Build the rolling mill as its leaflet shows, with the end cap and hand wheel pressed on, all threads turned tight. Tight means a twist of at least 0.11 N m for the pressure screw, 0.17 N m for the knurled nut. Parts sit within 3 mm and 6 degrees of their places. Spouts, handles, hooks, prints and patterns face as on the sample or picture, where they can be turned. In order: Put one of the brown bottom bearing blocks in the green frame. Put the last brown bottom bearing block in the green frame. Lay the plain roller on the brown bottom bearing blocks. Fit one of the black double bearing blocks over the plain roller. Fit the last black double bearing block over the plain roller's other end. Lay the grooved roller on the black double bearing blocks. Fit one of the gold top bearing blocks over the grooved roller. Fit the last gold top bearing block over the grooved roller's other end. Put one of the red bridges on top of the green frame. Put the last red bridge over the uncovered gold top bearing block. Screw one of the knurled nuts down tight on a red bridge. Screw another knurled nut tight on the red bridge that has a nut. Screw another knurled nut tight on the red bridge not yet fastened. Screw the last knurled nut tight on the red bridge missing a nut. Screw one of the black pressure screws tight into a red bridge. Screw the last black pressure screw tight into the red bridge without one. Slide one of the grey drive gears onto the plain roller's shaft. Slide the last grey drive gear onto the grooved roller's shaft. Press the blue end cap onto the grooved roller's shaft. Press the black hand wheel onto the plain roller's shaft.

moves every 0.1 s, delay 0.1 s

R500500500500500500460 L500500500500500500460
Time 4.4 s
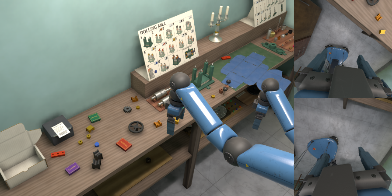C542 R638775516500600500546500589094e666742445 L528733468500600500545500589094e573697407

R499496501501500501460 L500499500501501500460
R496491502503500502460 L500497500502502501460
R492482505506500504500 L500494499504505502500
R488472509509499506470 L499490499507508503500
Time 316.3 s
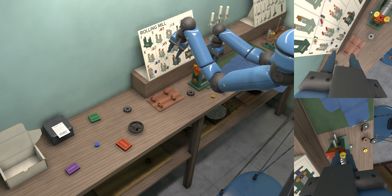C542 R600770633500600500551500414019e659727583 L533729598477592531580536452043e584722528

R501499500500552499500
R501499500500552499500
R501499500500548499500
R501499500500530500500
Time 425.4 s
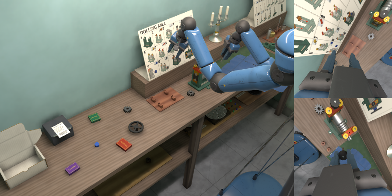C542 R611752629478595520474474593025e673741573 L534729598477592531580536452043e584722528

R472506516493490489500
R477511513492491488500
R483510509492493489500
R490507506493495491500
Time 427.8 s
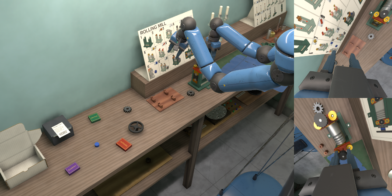C542 R596763638500600500471500596025e655721587 L533729598477592531580536452043e585722528

R500501500500550500500
R500501500500550500500
R500501500500550500500
R500501500500550500500
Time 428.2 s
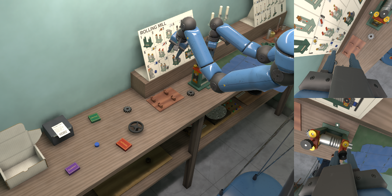C542 R596763638500600500544500590025e655721587 L533729598477592531580536452043e584722528

R500501500500550500500
R500501500500551500500
R500501500500551500500
R500501500500550500500
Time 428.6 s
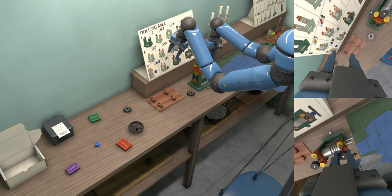C542 R596763638500600500594500534025e655721587 L533729598477592531580536452043e584722528

R500501500500550500500
R500501500500550500500
R500501500500550500500
R500501500500550500500
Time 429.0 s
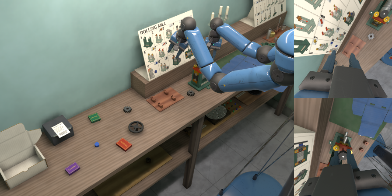C542 R596763638500600500592500460025e655721587 L533729598477592531580536452043e584722528

R500501500500550500500
R500501500500550499500
R500501500500550499500
R500501500500550500500
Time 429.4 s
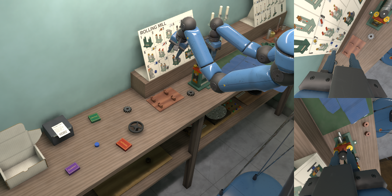C542 R596763638500600500538500408025e655721587 L533729598477592531580536452043e584722528

R500501500500550500500
R500501500500550500500
R500501500500546500500
R500501500500528500500
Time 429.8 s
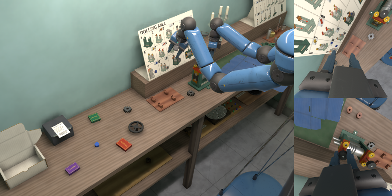C542 R596763638500600500465500406025e655721587 L533729598477592531580536452043e584722528

R500501500500510500500
hold
hold
R500501500500499500512
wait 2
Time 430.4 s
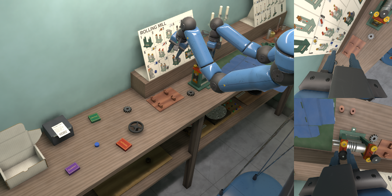C542 R596763638500600500450500414025e655721587 L533729598477592531580536452043e584722528

hold
hold
R500500500500500500500
R500499499500497500500
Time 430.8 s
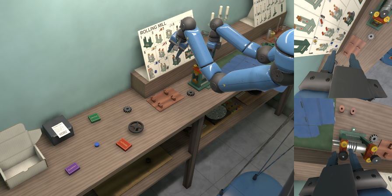C542 R596763638500600500450500414037e655721587 L533729598477592531580536452043e584722528

R500499499500478500500
R501499500500458500500
R501499500500450500500
R500499500500449500500
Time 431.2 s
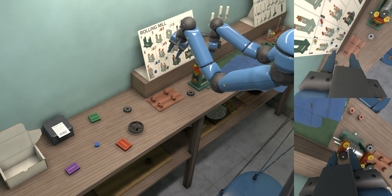C542 R596763638500600500490500400037e655721587 L533729598477592531580536452043e584722528

R500500500500449500500
R500500500500449500500
R500499500500449500500
R500499500500449500500
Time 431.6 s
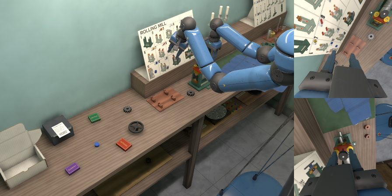C542 R596763638500600500564500423037e655721587 L533729598477592531580536452043e584722528

R500499499500449500500
R500500499500449500500
R500500500500448500500
R501500500500448500500
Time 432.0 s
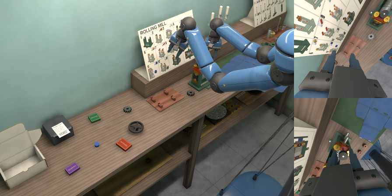C542 R596763638500600500600500491037e655721587 L533729598477592531580536452043e584722528

R501499500500449500500
R500499500500449500500
R500499500500449500500
R500500500500449500500
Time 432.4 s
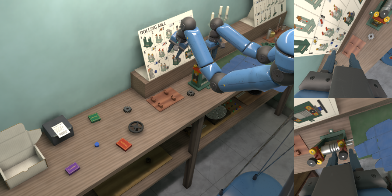C542 R596763638500600500577500564037e655721587 L533729598477592531580536452043e584722528

R500500500500449500500
R500499500500449500500
R501499499500448500500
R501500499500448500500
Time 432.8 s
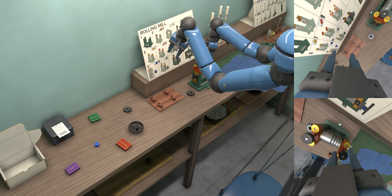C542 R596763638500600500508500600037e655721587 L533729598477592531580536452043e584722528

R500500500500449500500
R500499500500449500500
R500499500500449500500
R500500500500449500500
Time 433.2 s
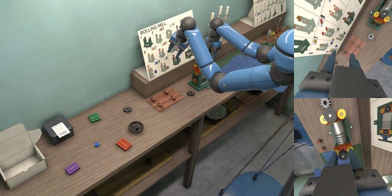C542 R596763638500600500435500576037e655721587 L533729598477592531580536452043e584722528

R500500500500449500500
R500499499500448500500
R500499499500448500500
R501500500500449500500
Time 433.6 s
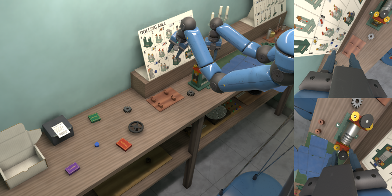C542 R596763638501600500400501507037e655721587 L533729598477592531580536452043e584722528

R501500500500449501500
R500499500500452501500
R500499500500471500500
R500499500500490500500
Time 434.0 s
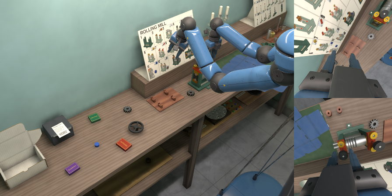C542 R596763638500600500420500439037e655721587 L533729598477592531580536452043e584722528

hold
hold
R500500499500501500463
hold
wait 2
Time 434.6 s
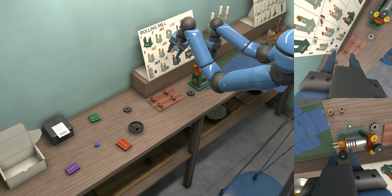C542 R596763638500600500422500437036e655721587 L533729598477592531580536452043e584722528

hold
hold
R500500500500503500500
R500500500500522500500
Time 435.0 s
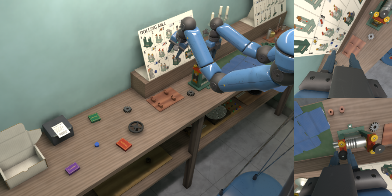C542 R596763638500600500422500437026e655721587 L533729598477592531580536452043e584722528

R500500500500542500500
R500500500500550500500
R500500500500551500500
R500500500500551500500
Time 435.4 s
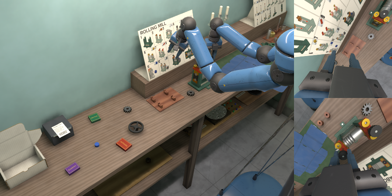C542 R596763638500600500400500494026e655721587 L533729598477592531580536452043e584722528

R500500500500551500500
R500500500500551499500
R500500500500551499500
R500499500500552500500
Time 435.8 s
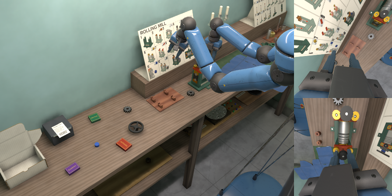C542 R596763638500600500425500567026e655721587 L533729598477592531580536452043e584722528

R500499500500552500500
R500499500500551499500
R500499500500551500500
R500499500500552500500
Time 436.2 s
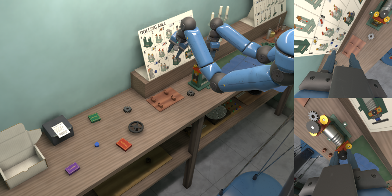C542 R596763638500600500495500600026e655721587 L533729598477592531580536452043e584722528

R500499500500552500500
R500499500500551500500
R500499500500551500500
R500499500500552500500
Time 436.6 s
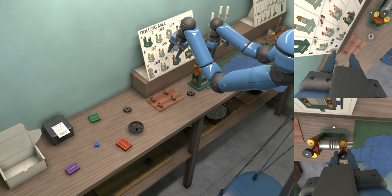C542 R596763638500600500567500574026e655721587 L533729598477592531580536452043e584722528

R500499500500552500500
R500499500500551500500
R500499500500551500500
R500499500500552500500
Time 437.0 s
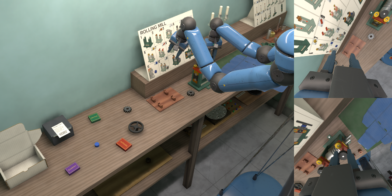C542 R596763638500600500600500504026e655721587 L533729598477592531580536452043e584722528

R500499500500552500500
R500499500500551500500
R500499500500551500500
R500499500500552500500
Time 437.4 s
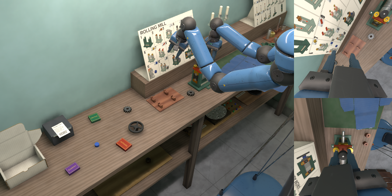C542 R596763638500600500573500432026e655721587 L533729598477592531580536452043e584722528

R500499500500552500500
R500499500500551500500
R500499500500551500500
R500499500500552500500
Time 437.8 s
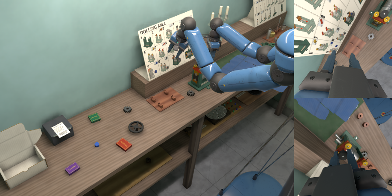C542 R596763638500600500503500400026e655721587 L533729598477592531580536452043e584722528

R500499500500548500500
R500499500500529500500
R500499500500510500500
hold
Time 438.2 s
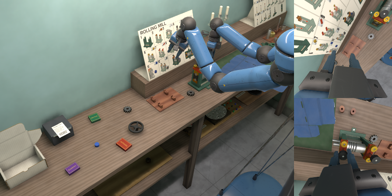C542 R596763638500600500449500414026e655721587 L533729598477592531580536452043e584722528

hold
R500499500500500500510
hold
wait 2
R501500499500496500500
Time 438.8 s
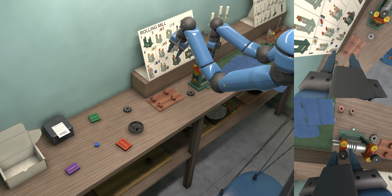C542 R596763638500600500449500414036e655721587 L533729598477592531580536452043e584722528

R501500499500478500500
R500500499500459500500
R500499500500450500500
R500499500500449500500
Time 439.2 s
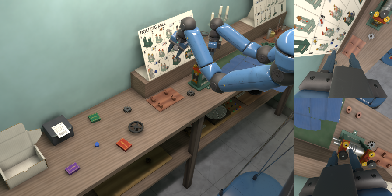C542 R596763638500600500479500402036e655721587 L533729598477592531580536452043e584722528

R500500500500449500500
R500500500500448500500
R501499500500449500500
R501499500500449500500
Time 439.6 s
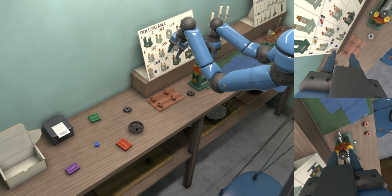C542 R596763638500600500555500417036e655721587 L533729598477592531580536452043e584722528

R500500499500448500500
R500500499500448500500
R500500500500449500500
R500500500500449500500
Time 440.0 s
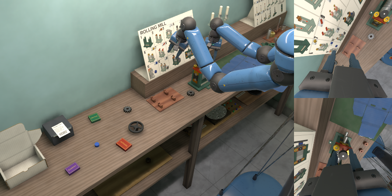C542 R596763638500600500598500481036e655721587 L533729598477592531580536452043e584722528

R500499500500449500500
R501499500500449500500
R501499500500449500500
R500500499500448500500
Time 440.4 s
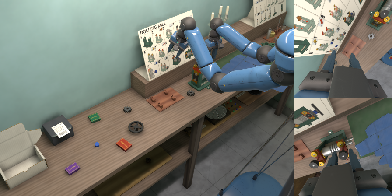C542 R596763638500600500583500556036e655721587 L533729598477592531580536452043e584722528

R500500499500448500500
R500500500500449500500
R500499500500449500500
R500499500500448500500
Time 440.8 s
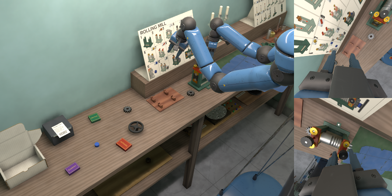C542 R596763638500600500519500598036e655721587 L533729598477592531580536452043e584722528

R500500500500449500500
R500500500500449500500
R501499500500448500500
R501499499500449500500
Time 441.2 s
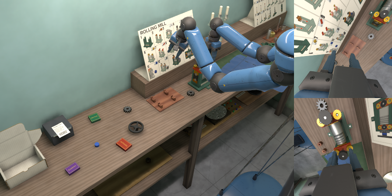C542 R596763638500600500443500582036e655721587 L533729598477592531580536452043e584722528

R500500499500449500500
R500500500500448500500
R500500500500449500500
R500500500500449500500
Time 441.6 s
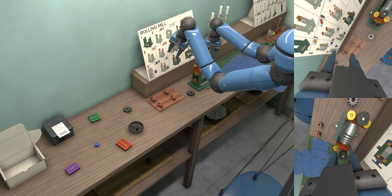C542 R596763638501600500401501517036e655721587 L533729598477592531580536452043e584722528

R500499500500449501500
R500499500500452501500
R501500500500470500500
hold
